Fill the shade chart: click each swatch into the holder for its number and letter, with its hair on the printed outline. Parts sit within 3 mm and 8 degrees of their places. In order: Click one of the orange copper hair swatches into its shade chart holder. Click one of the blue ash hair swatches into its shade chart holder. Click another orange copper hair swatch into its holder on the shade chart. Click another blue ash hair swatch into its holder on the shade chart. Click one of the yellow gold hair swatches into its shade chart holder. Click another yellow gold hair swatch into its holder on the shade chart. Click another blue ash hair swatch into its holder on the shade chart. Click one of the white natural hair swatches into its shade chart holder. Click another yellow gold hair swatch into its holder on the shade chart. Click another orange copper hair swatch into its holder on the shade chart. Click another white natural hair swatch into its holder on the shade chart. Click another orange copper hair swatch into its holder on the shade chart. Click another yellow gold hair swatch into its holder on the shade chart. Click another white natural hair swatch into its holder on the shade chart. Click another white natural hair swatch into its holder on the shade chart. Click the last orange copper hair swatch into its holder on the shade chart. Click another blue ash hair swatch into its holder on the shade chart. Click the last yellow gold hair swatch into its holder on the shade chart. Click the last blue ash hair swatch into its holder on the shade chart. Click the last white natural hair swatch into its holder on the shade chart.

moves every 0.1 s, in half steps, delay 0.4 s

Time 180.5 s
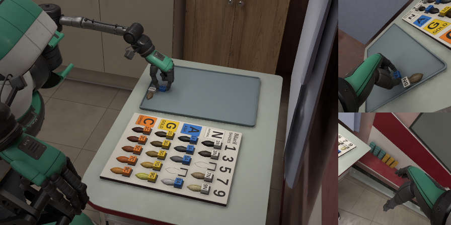C538 R452657387500600500597500474096t515488623i521606624m504606625r487607622l472604602e374667368 L501732582504600499404505527010t515472625i515437626m506456574r490460566l479461559e396686619

L504458478499490502500m500500497r500500497l500500498
L508462448501480502500m500500497r500500497l500500498
L514472419501466504500
L518484389501454504500t503476492m500500497r500499497l500499498
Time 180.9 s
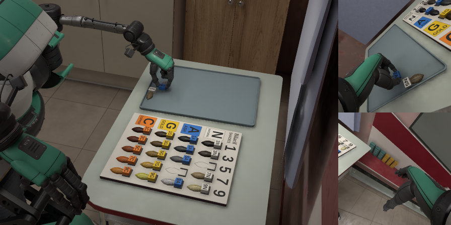C538 R452657387500600500597500474096t515488623i521606624m504606625r487607622l472604602e374667368 L501729582504600499404504527009t515471624i515438625m507456570r490460562l479461556e396685619

L521494369500444506500
L523500361498440506500
L524500359497438503500m500499498r499499499l500499498e699466430
L522500359496440505500
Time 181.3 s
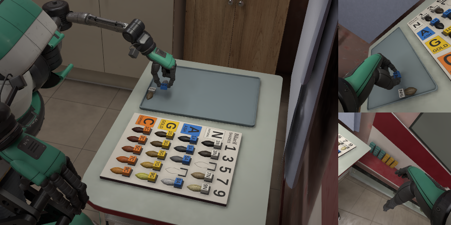C538 R452657387500600500597500474096t515488623i521606624m504606625r487607622l472604602e374667368 L503722570502600500400502509009t515471624i515438625m507456566r491460559l479460554e404683620

L521498361498440506500
L518502358498440506500r500498499
L518502358496440505500e616470339
L518502358495440505500e585452332
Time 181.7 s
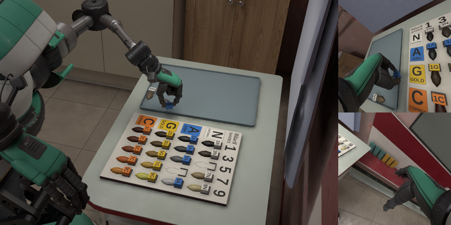C538 R452657387500600500597500474096t515488623i521606624m504606625r487607622l472604602e374667368 L507722542498600499406498467009t515471624i515438625m507455563r490459557l478459551e440677613

L519502362495442503500e556442331
L517508370495444503500e531444334
L518510381496448501500e510460349
L514512404496458499500e500486378
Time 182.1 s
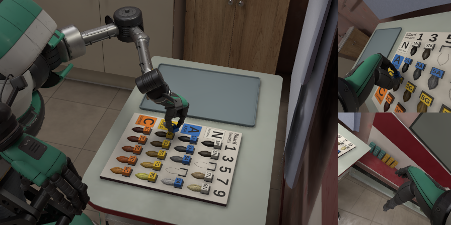C538 R453657387500600500597500474096t515488623i521606624m504606625r487607622l472604602e373667368 L512722513495600496429493430010t515471624i515438625m507455563r490457556l478458551e472671583

L509512430496470499500e494494409
L505508460496482501500e494498445
L503502480498492499500
L502502494
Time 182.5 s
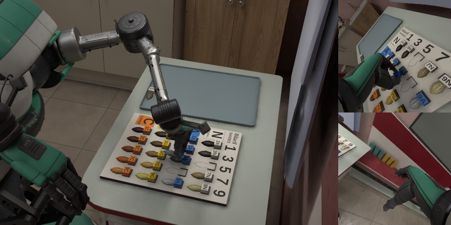C538 R452657386500600500597500474096t515488623i521606624m504606625r487607622l472604602e374667368 L516724486496600491462490408010t515471624i515438625m507455563r490457556l478458551e480660549

hold
L500500500498500499500
hold
L499498502
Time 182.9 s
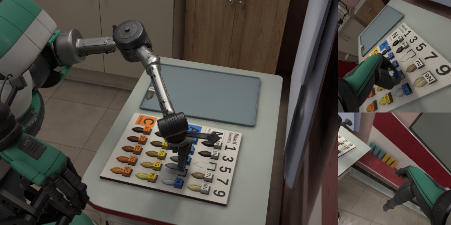C538 R452657387500600500597500474096t515488623i521606624m504606625r487607622l472604602e373667368 L517725478497599489473489404010t515471624i515438625m507455563r490457556l478458551e479660535

hold
hold
hold
L499508502499498502500
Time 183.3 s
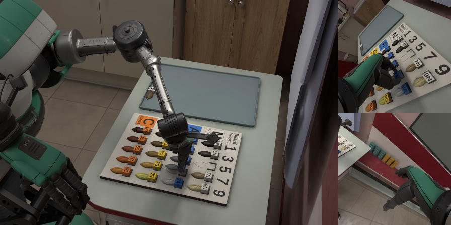C538 R452657387500600500597500474096t515488623i521606624m504606625r487607622l472604602e373667368 L517726478497599489473488404010t515471624i515438625m507455563r490457556l478458551e479660535

L499516504499498504500
L499516504
L499510502
L501504504
L500500506
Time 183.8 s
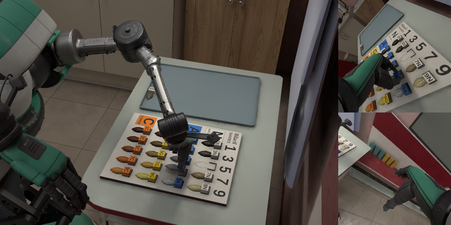C538 R452657387500600500597500474096t515488623i521606624m504606625r487607622l472604602e373667368 L517727478496599488474488404010t515471624i515438625m507455563r490457556l478458551e479660535

L501500502509500496500
L501504498520498495500
L501506496522498494500
L501510496518500495500i503520493
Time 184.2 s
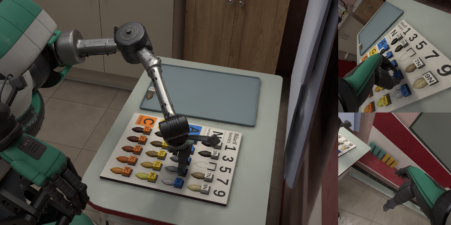C538 R452657387500600500597500474096t515488623i521606624m504606625r487607622l472604602e373667368 L517729479496599488474487404010t515471624i515438625m507455563r490457556l478458551e479662536

L501514498511500497500
L500520500
L501522502
L499520502
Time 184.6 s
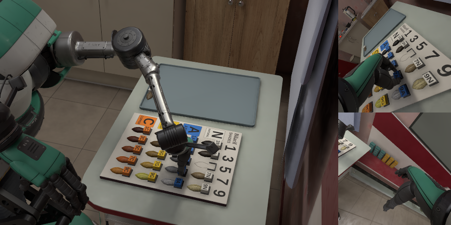C538 R452657386500600500597500474096t515488623i521606624m504606625r487607622l472604602e373667368 L517729478499600500475499403010t515471624i515439625m507455563r490457556l478458551e478663530

L499510502t502477492i504523491
L500500500
L500496500
L500494500
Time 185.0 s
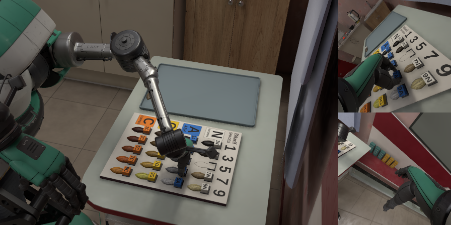C538 R452657387500600500597500474096t515488623i521606624m504606625r487607622l472604602e373667368 L517730478501600503475503403009t515471624i515438625m507455563r490457556l478458551e478664527

hold
L500494500
hold
hold
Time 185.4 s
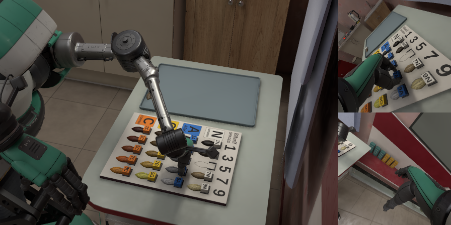C538 R453657387500600500597500474096t515488623i521606624m504606625r487607622l472604602e374667368 L517729478500600503475503403010t515471624i515438625m507455563r490457556l478458551e478664527

L498498499t501488497i502512497
L498500499t501500500i500501500
Lt500501500i500499500
L500496500t500502500
L500492500t500502500i500499500
L499486502t500502500i500498500
L498478508500504500500t500503500i500495499m500502503r500502504l500501503e499482510
L495472519500508500500t500502500i500496499m500502505e499470527
L490474545500518500500t500501500m500501509r500502507l501502506
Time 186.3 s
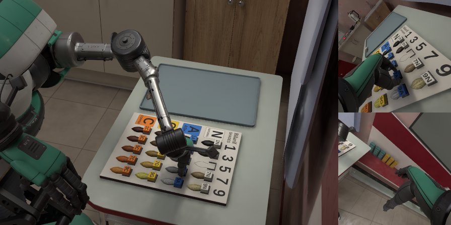C538 R452657387500600500597500474096t515488623i521606624m504606625r487607622l472604602e373667368 L517729478500600503475503403013t515473625i515435626m507455563r490457556l478458551e478663527

L485480571500532500500l500501503e499448587
L478488598500544500500m499499505r500500504e490442613
L473494615500550500500m499500502r500500502l500500502e479450637
L469500622500552500500i500501500m500500502r500500502e472480656
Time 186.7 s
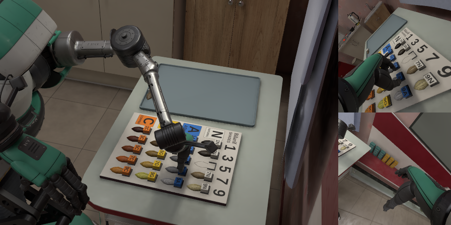C538 R452657387500600500597500474096t515488623i521606624m504606625r487607622l472604602e374667368 L517725480500600503472503404017t515476624i515431625m507457566r490459559l478459553e478660530

L471496621500552500500
L471498623502554501500r500500501l501500502
L469500622502554501500
L471500612502548501500
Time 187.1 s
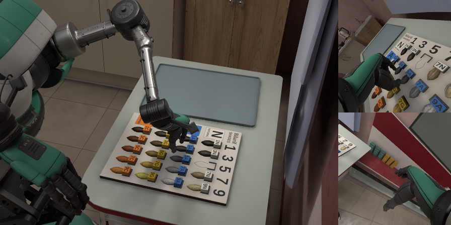C538 R452657387500600500597500474096t515488623i521606624m504606625r487607622l472604602e374667368 L512723499501600503446503416017t515476624i515430625m506457573r490459564l478461557e476649553

L474500605502544501500
L476500595500542500500
L476500589500540500500
L478500589500538500500e358638565
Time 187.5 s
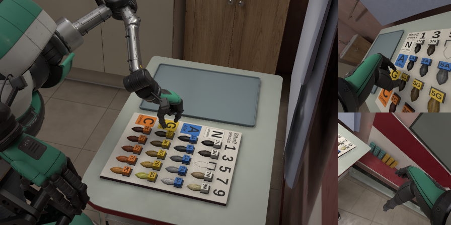C538 R452657387500600500597500474096t515488623i521606624m504606625r487607622l472604602e374667368 L506722524503600502418503443017t515476624i515431625m507457574r490460566l479461559e463652588

L477502599500542500500e339624537
L474502619502546501500
L471504623502548499500
L471510614502548499500e372564474
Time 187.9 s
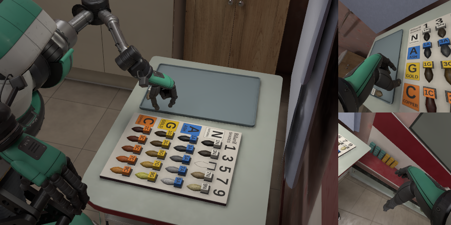C538 R452657387500600500597500474096t515488623i521606624m504606625r487607622l472604602e374667368 L501722544503600501404504472017t515476624i515431625m507457574r490460566l479461559e438674614

L477514593501542498500e414542473
L483514570500532500500e449526480
L490510545502520501500
L496506524502510501500
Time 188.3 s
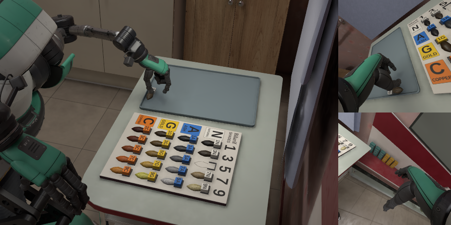C538 R452657387500600500597500474096t515488623i521606624m504606625r487607622l472604602e374667368 L496723566504600499400504504017t515476624i515431625m507457574r490460566l479461559e404697617

L497502510
hold
hold
hold
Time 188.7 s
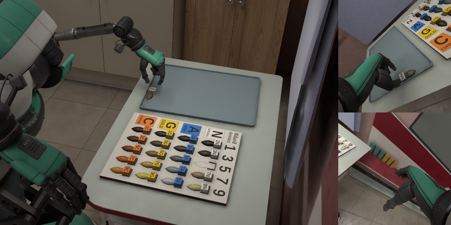C538 R452657387500600500597500474096t515488623i521606624m504606625r487607622l472604602e374667368 L492725582505600499404505528017t515476624i515431625m507457574r490460566l479461559e390704613

hold
L496508484500502500500
L493518471
L492520475
L495516486
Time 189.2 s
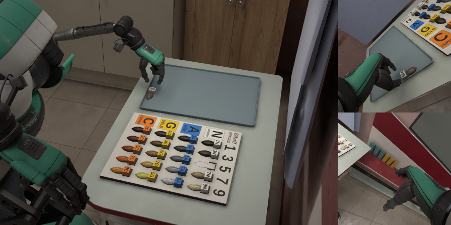C538 R452657387500600500597500474096t515488623i521606624m504606625r487607622l472604602e374667368 L492726583504600499404504529017t515476624i515431625m507457574r490460566l479461559e390704613

L499512496
L501510498
L504504499
L511500499e512500503
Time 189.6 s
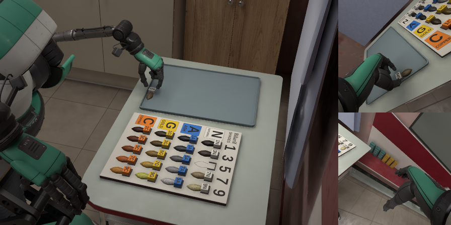C538 R452657387500600500597500474096t515488623i521606624m504606625r487607622l472604602e374667368 L491729578504600499405504530017t515476624i515431625m507457574r490460566l479461559e389703613

L518500496e521498506
L521500493e525498507
L516500494
L509498496t500499500
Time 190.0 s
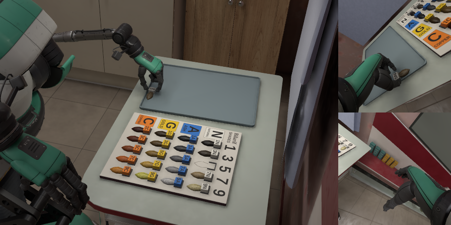C538 R452657387500600500597500474096t515488623i521606624m504606625r487607622l472604602e374667368 L491731578504600499405504530017t515476624i515431625m507457574r490460566l479461559e390703613

L501498502
L498498506
L498498508
hold
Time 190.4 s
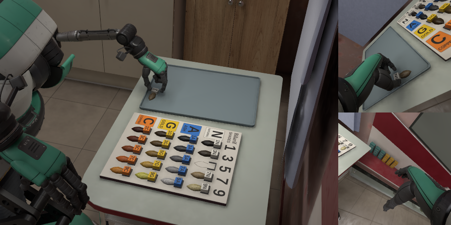C538 R452657387500600500597500474096t515488623i521606624m504606625r487607622l472604602e374667368 L495731577504600499405504530017t515476625i515431625m507457574r490460566l479461559e393703614

hold
hold
hold
L499506502500512500500
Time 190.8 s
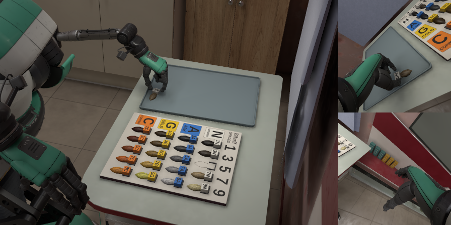C538 R452657387500600500597500474096t515488623i521606624m504606625r487607622l472604602e374667368 L495730578504600499405504530016t515475624i515431625m507457574r490460566l479461559e393703614

L499512502500522500500t500497500i500502500
L499510502500518500500t500495500i500504500
L500504500t500495500
L500502500t500495500i500504500
Lt500500499i499500500
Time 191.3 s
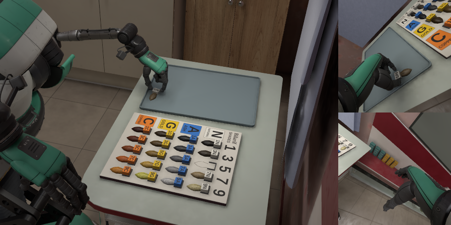C538 R452657387500600500597500474096t515488623i521606624m504606625r487607622l472604602e374667368 L495731578504600499406504535016t515475624i515431625m507457574r490460566l479461559e393702614

Lt501492498i501508498m500500499r500500499l500500499
L500498500t502483495i503516495m500500497r500500497l500500497
L500488500t502478492i504521492
L501478498499502502500m500500497r500500497l501500497e508502502
L504466493499504502500t502479492i503521492m500500497r500500497e522500504
L509458482500508500500t502479493m500500497r500500497l501499498
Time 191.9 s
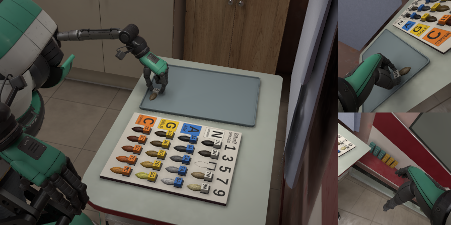C538 R452657387500600500597500474096t515488623i521606624m504606625r487607622l472604602e374667368 L495732578504600499409504540010t515470624i515435625m507457574r490460566l479461559e393702614

L521462454501518502500m500500497r500500497l500500498
L535470425501532502500
L546484399501544504500t503479493m500500497r500499497l500500498
L552494384503550505500
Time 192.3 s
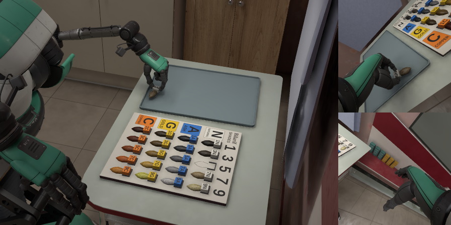C538 R452657387500600500597500474096t515488623i521606624m504606625r487607622l472604602e374667368 L496727577503600498409504542008t515469624i517436625m507457569r490460561l479461555e397702615

L556500376503554503500m500500497l500499498
L557502375503554503500m500499498r499499499
L556502372503554503500
L556500372504554501500
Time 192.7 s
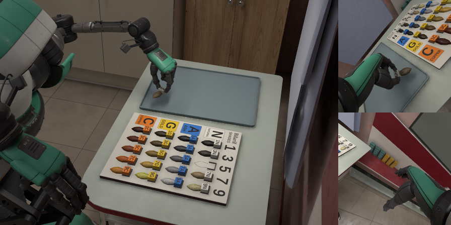C538 R452657387500600500597500474096t515488623i521606624m504606625r487607622l472604602e374667368 L503722561500600499423501563008t515469624i517436625m507457566r490459558l479460553e418689619

L557500373502554501500t504479493m500499499r500499499l500499499
L557500373502554501500
L556504372504554501500e609470374
L554506372504554499500
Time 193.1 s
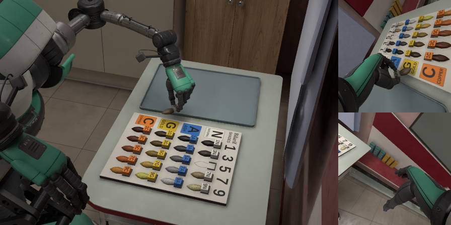C538 R452657387500600500597500474096t515488623i521606624m504606625r487607622l472604602e374667368 L513722538498600503449496586008t515469624i517436625m507456564r490458557l479459551e440674613

L551510379504552499500
L546514390502548499500
L536516412502538499500
L526514435501528498500
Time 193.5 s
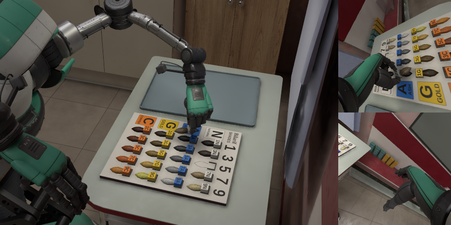C538 R452657387500600500597500474096t515488623i521606624m504606625r487607622l472604602e374667368 L526722509498600508490492599009t516469624i517436625m507455563r490457556l478458551e471663582

L514508462501516498500
L507504483501508498500
L504500495
hold
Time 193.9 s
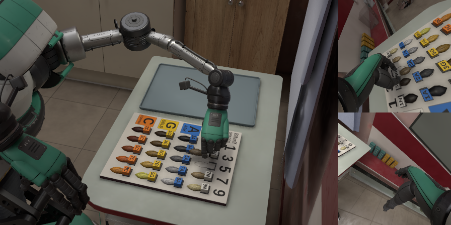C538 R452657387500600500597500474096t515488623i521606624m504606625r487607622l472604602e374667368 L535724489501599511519489597009t516469624i517436625m507455563r490457556l478458551e480668561

hold
hold
hold
L501508504499492496500e498492516
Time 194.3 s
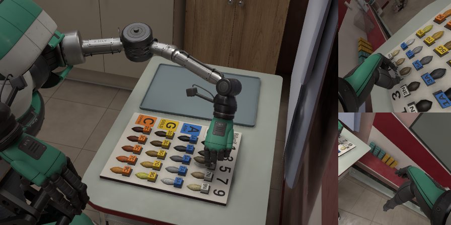C538 R452657387500600500597500474096t515488623i521606624m504606625r487607622l472604602e374667368 L537725484503599511527488595009t516469624i517436625m507455563r490457556l478458551e481670552

L502514507498486491500e496490530
L502514507e496496522
L501510504499496498500t504479493r500499500
L499506498
L498502493
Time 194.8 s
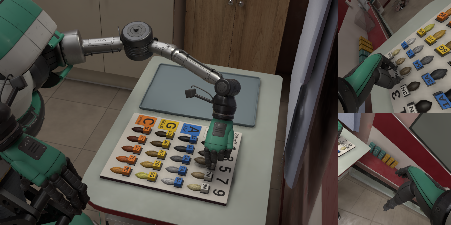C538 R452657387500600500597500474096t515488623i521606624m504606625r487607622l472604602e374667368 L538727484505599511523488596009t516469624i517436625m507455563r490457556l478458551e481670553

L501500498491500504500
L501502502482500505500
L503506505478500506500
L503510505482500505500
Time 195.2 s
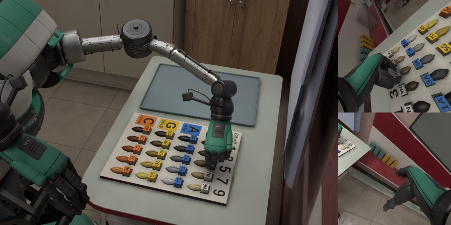C538 R452657387500600500597500474096t515488623i521606624m504606625r487607622l472604602e373667368 L538729484506599510520489597009t517469624i517436625m507455563r490457556l478458550e481669556

L503514505489500503500
L501520502
L502524501
hold
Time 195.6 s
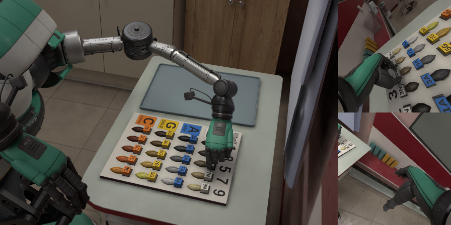C538 R452657387500600500597500474096t515488623i521606624m504606625r487607622l472604602e374667368 L538729484503600498521501598009t517470624i517437625m507455563r490457556l478458550e481673559

L501512502
L499502502t500478492
L499496502
L499494502
